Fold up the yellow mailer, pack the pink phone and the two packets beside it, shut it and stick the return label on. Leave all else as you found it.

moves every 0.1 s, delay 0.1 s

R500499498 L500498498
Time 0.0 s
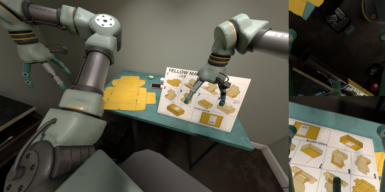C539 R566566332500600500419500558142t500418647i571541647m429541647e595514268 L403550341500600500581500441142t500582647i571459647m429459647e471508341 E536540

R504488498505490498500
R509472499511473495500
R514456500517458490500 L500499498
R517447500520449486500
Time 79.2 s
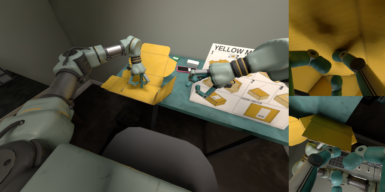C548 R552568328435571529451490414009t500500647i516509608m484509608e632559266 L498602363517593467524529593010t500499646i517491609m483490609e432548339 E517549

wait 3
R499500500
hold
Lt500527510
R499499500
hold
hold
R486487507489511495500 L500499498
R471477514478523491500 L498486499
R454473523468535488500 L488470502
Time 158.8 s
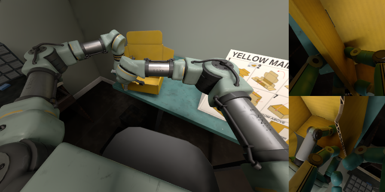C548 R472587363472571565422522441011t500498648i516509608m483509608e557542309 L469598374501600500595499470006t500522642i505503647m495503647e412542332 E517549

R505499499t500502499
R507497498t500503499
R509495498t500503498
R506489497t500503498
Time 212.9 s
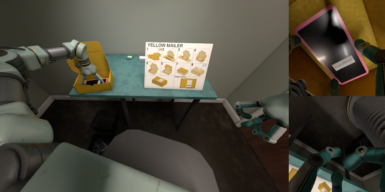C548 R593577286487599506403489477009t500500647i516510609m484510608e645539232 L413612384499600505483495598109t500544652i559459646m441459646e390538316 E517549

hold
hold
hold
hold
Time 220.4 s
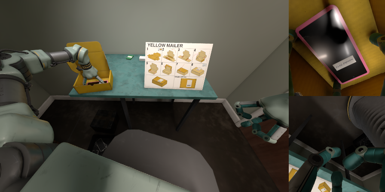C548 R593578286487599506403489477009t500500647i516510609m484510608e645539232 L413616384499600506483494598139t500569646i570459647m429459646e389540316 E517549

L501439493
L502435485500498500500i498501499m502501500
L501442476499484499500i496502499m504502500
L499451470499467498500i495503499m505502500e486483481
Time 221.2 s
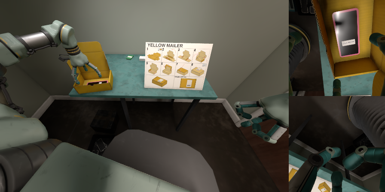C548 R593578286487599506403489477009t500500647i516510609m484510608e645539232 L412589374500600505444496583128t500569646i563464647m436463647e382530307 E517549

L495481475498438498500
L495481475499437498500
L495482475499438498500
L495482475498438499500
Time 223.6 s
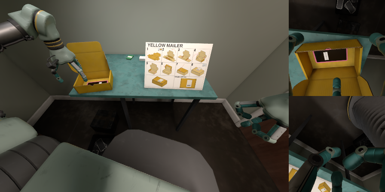C548 R593578287487599506403489477009t500500647i516510609m484510608e645539232 L409576357500600500417500444123t500569646i561465647m440465647e375526295 E517549

B500500497
B498500487
B496501472
B493502455
B492503442
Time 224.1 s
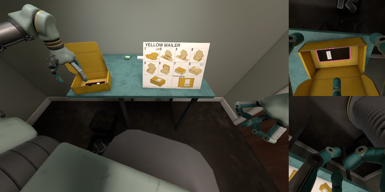C548 R593578286487599506403489477009t500500647i516510609m484510608e645539232 L409576356500600500417500444123t500569646i561465647m440465647e375526295 E517549

B490503431
B489504425
B489504422
B489504424
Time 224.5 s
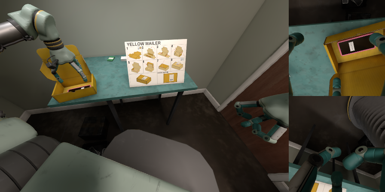C548 R593577286487599506403489477009t500500647i516510609m484510608e645539232 L408576356500600500417500444123t500569646i561465647m440465647e375526295 E517549

B490503429
B491502437
B493502450
B495501465
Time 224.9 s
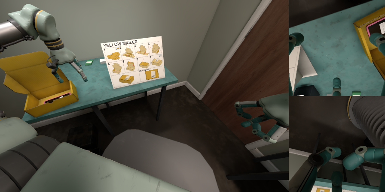C548 R593577287487599506403489477009t500500647i516510609m484510608e645539232 L409576357500600500417500444123t500569646i561465647m440465647e375526295 E517549

B498501482
B503503494
B510508500
B520516500
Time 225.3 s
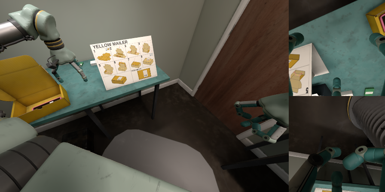C548 R593578287487599507403489477009t500500647i516510609m484510608e645539233 L408576357499600500417499444123t500569646i561465647m440465647e375526296 E517549

B530523499
B539530498
B546536498
B551540498
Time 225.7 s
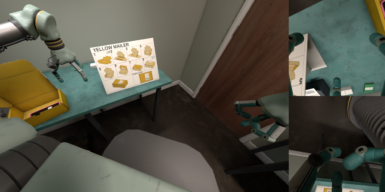C548 R593578288487599507403489477009t500500647i516510609m484510608e644539234 L408576357499600500417500444123t500569646i561465647m440465647e375526297 E517549

B554543498
B555544498
B555544498
B553541498
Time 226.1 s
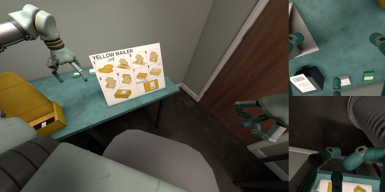C548 R593578287487599506403489477009t500500647i516510609m484510608e645539232 L409576357500600500417500444123t500569646i561465647m440465647e375526295 E517549

B549538498
B543533498
B536528499
B527521499
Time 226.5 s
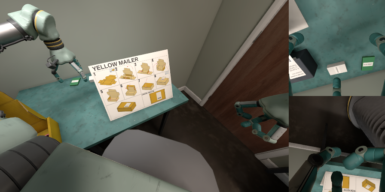C549 R593578286487599506403489477009t500500647i516510609m484510608e645539231 L409576356500600499417500444123t500569646i561465647m440465647e375526294 E517549

B517513499
hold
hold
hold
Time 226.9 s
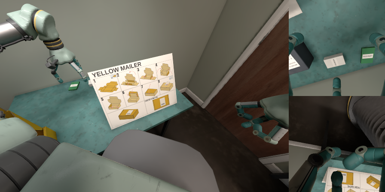C549 R593577285488599506403489477009t500500647i516510609m484510608e646539230 L409576355500600499417500444123t500569646i561465647m440465647e375526293 E517549

hold
hold
hold
hold
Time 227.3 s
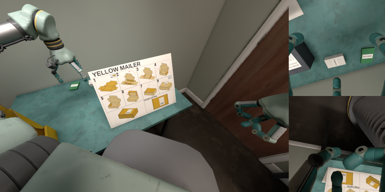C548 R593578287487599506403489477009t500500647i516510609m484510608e645539233 L408576357500600500417500444123t500569646i561465647m440465647e375526296 E517549

hold
hold
hold
hold
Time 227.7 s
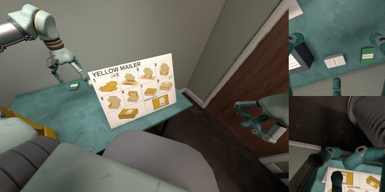C548 R593578287487599506403489477009t500500647i516510609m484510608e645539232 L409576356500600500417500444123t500569646i561465647m440465647e375526295 E517549

hold
L485508508500487500500t500496500i496503500m504503500e500509504
L471517516500475500500t500489500i490506500m510506500e499517505
L458525524500463500500i490506500m510506500e500524509
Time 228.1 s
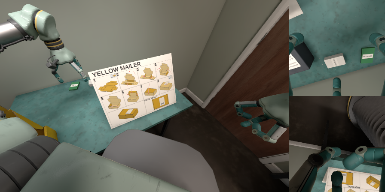C548 R593578287487599506403489477009t500500647i516510609m484510608e645539232 L408576357500600500418500442122t500568646i560465647m440466647e375526295 E517549

L453528526500459500500t500492500i489506500m510506500
L452528527501458500500t500495500i496502500m504502500
L453528526501458500500t500496500i496502500m504502500
L454528526501459501500t500495500i496502500m504502500
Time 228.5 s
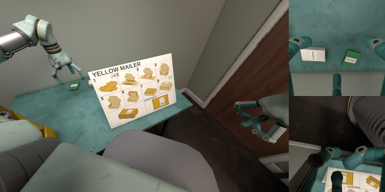C548 R593578287487599506403489477009t500500647i516510609m484510608e645539232 L395585365500600499449499414096t500557646i548472647m452472647e375533298 E517549

L455528526501459501500t500502500i495503500m505503500
L455528527501459501500t500494500i485509498m515509498
L458526526501460500500t500498500i499501500m501501500
L470518519501471500500t500496500
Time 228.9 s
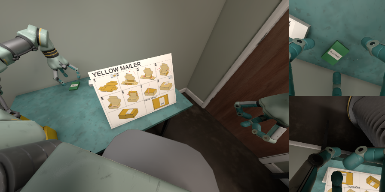C548 R593578287487599506403489477009t500500647i516510609m484510608e645539232 L380595374500600499491499400085t500555646i542476646m458476646e379536304 E517549

L483510510
L495502502501494501500m497498500
hold
hold
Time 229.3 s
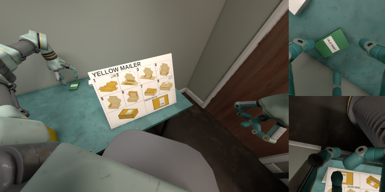C548 R593578286487599506403489477009t500500647i516510609m484510608e645539232 L372600379501600500517500401085t500551646i544475647m456475647e383538309 E517549

hold
hold
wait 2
L501498499
L501497499
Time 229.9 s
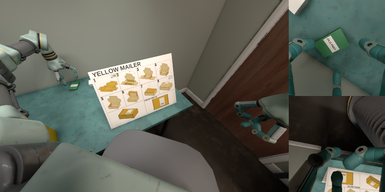C548 R593578287487599506403489477009t500500647i516510609m484510608e645539232 L372600379500600500517500402086t500551646i544475647m456475646e383538309 E517549

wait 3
L499514503
L498529506
L497540507
L498540505
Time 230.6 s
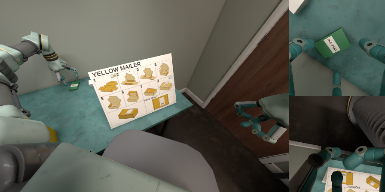C548 R593578287487599506403489477009t500500647i516510609m484510608e645539232 L372603380500600500517500401086t500551646i544475647m456475646e384539311 E517549

L499535502
L500530500
L500520499
hold
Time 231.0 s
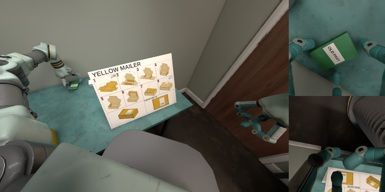C548 R593578286487599506403489477009t500500647i516510609m484510608e645539232 L371615381500600500517500402086t500551646i544475647m456475646e386545313 E517549

hold
hold
hold
hold
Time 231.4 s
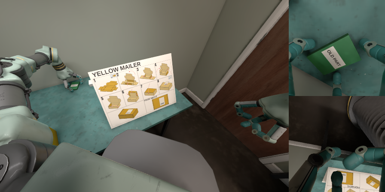C548 R593578287487599506403489477009t500500647i516510609m484510608e645539232 L371618382500600501517501402085t500551646i543475646m455475646e386546314 E517549

Lt500495500i495502500m505502500
hold
Lt500495500
Lt500495500i495502500m505502500
Lt500495500
